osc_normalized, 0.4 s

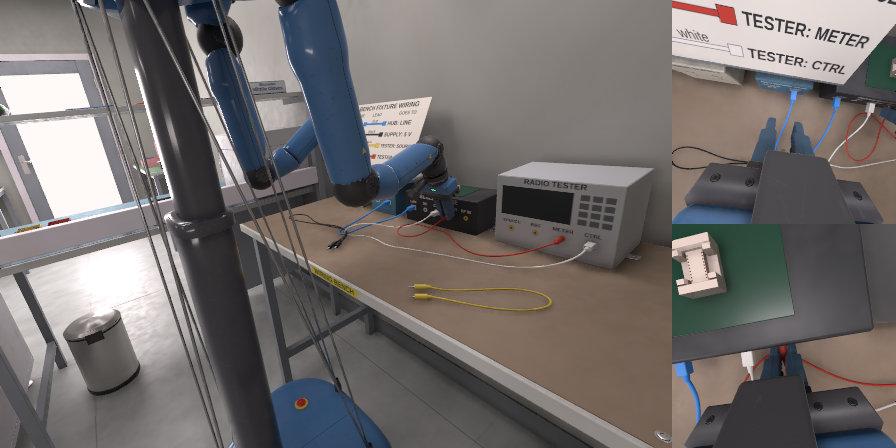R 552 -128 60, 37 1 -93, 2 -100 0, 11. L 479 166 203, 41 0 -91, 0 -100 0, 24. Base. Camera -255 -742 403, 52 79 -33, 81 -58 -11

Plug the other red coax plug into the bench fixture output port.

[0.000, 0.000, 0.000, 0.000, 0.000, 0.000, 0.49, 0.000, 0.000, 0.000, 0.000, 0.000, 0.000, 0.49, -0.002, 0.000, 0.000]
